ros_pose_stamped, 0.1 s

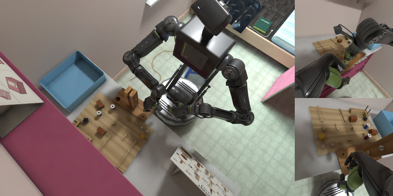R 434 -1 76, -15 33 -93, 74 -59 -33, 16, tips 17 25 106, 17 69 107, 6 43 74, -10 40 66, -22 39 60. L 349 75 162, -21 -68 -71, -96 29 1, 15, tips 15 -25 124, 15 -68 125, 7 -43 74, -10 -40 66, -21 -39 59. Base. Camera 738 213 1261, -27 -24 -93, -68 74 1
right_pose: {position: {x: 0.4341, y: -0.0008, z: 0.0760}, orientation: {x: -0.890, y: -0.415, z: -0.002, w: 0.187}}
right_gripper: {position: 0.0165}
right_thumb: {thumb_x: 0.0174, thumb_y: 0.0247, thumb_z: 0.1060}
right_index: {index_x: 0.0171, index_y: 0.0691, index_z: 0.1074}
right_middle: {middle_x: 0.0063, middle_y: 0.0432, middle_z: 0.0739}
right_ring: {ring_x: -0.0097, ring_y: 0.0404, ring_z: 0.0658}
right_little: {little_x: -0.0215, little_y: 0.0390, little_z: 0.0597}
left_pose: {position: {x: 0.3492, y: 0.0747, z: 0.1622}, orientation: {x: 0.551, y: -0.741, z: 0.226, w: 0.310}}
left_gripper: {position: 0.0149}
left_thumb: {thumb_x: 0.0151, thumb_y: -0.0255, thumb_z: 0.1244}
left_index: {index_x: 0.0149, index_y: -0.0677, index_z: 0.1253}
left_middle: {middle_x: 0.0067, middle_y: -0.0431, middle_z: 0.0738}
left_ring: {ring_x: -0.0103, ring_y: -0.0402, ring_z: 0.0661}
left_little: {little_x: -0.0212, little_y: -0.0393, little_z: 0.0593}
base: {forward: 0.0000, left: 0.0000, turn_left: 0.000}

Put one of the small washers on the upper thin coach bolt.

right_pose: {position: {x: 0.4725, y: 0.0131, z: 0.0652}, orientation: {x: -0.875, y: -0.468, z: -0.006, w: 0.128}}
right_gripper: {position: 0.0162}
right_thumb: {thumb_x: 0.0175, thumb_y: 0.0246, thumb_z: 0.1059}
right_index: {index_x: 0.0171, index_y: 0.0692, index_z: 0.1073}
right_middle: {middle_x: 0.0063, middle_y: 0.0432, middle_z: 0.0740}
right_ring: {ring_x: -0.0098, ring_y: 0.0404, ring_z: 0.0658}
right_little: {little_x: -0.0212, little_y: 0.0394, little_z: 0.0594}
left_pose: {position: {x: 0.3492, y: 0.0748, z: 0.1622}, orientation: {x: 0.551, y: -0.741, z: 0.226, w: 0.310}}
left_gripper: {position: 0.0145}
left_thumb: {thumb_x: 0.0152, thumb_y: -0.0254, thumb_z: 0.1242}
left_index: {index_x: 0.0149, index_y: -0.0673, index_z: 0.1254}
left_middle: {middle_x: 0.0066, middle_y: -0.0431, middle_z: 0.0736}
left_ring: {ring_x: -0.0103, ring_y: -0.0402, ring_z: 0.0662}
left_little: {little_x: -0.0216, little_y: -0.0394, little_z: 0.0585}
base: {forward: 0.0001, left: -0.0002, turn_left: 0.000}
